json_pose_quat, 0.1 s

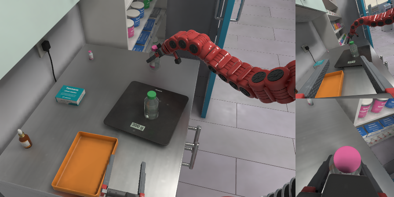R 726 -520 58, 57 -33 -75, -50 -87 0, 57. L 632 195 221, 17 -98 -11, -95 -14 -27, 80. Camera 483 536 863, 17 -68 -72, -97 -25 0
{"right": {"position": [0.726, -0.520, 0.058], "rotation": [0.090, 0.904, -0.243, 0.339], "gripper": 0.057}, "left": {"position": [0.632, 0.195, 0.221], "rotation": [0.355, 0.502, -0.552, 0.563], "gripper": 0.080}}

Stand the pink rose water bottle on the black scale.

{"right": {"position": [0.725, -0.520, 0.060], "gripper": 0.044}, "left": {"position": [0.631, 0.195, 0.221]}}
